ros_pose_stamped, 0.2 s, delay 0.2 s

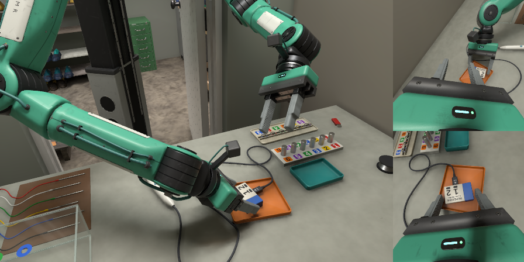R 454 -388 28, 48 53 -70, 73 -68 -1, 80. L 510 -350 206, -10 -84 -53, -79 39 -47, 51. Camera 530 -836 507, -31 78 -55, 94 33 -6
right_pose: {position: {x: 0.4536, y: -0.3883, z: 0.0278}, orientation: {x: -0.846, y: -0.369, z: -0.350, w: 0.158}}
right_gripper: {position: 0.0801}
left_pose: {position: {x: 0.5104, y: -0.3496, z: 0.2058}, orientation: {x: 0.370, y: -0.794, z: 0.412, w: 0.252}}
left_gripper: {position: 0.0505}

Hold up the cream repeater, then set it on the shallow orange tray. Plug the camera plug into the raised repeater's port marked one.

right_pose: {position: {x: 0.4507, y: -0.3919, z: 0.0416}, orientation: {x: -0.846, y: -0.369, z: -0.350, w: 0.158}}
